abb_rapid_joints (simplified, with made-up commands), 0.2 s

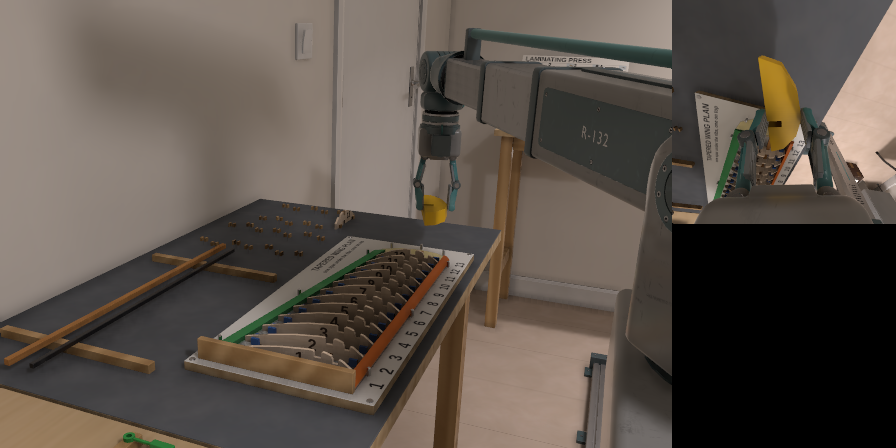R joints 58 91 151 150 0 -91 13, 451 -646 87, 0 0 -100, -94 -33 0, 42. Torso joints 659. Camera 171 502 397, 36 -89 -29, -92 -39 2
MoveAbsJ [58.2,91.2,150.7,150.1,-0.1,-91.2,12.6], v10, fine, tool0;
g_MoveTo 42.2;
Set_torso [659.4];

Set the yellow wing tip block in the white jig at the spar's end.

MoveAbsJ [57.7,91.2,146.4,145.9,-0.1,-91.2,0.0], v100, fine, tool0;
g_MoveTo 32.8;
